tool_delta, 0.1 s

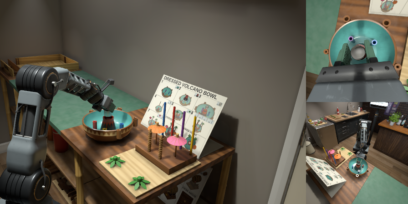R -186 519 1195, 39 67 63, 85 0 -53, 39. Base. Camera 668, 2 37 93, 100 -6 0

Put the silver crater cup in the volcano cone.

R499500501500500500490 B500500500
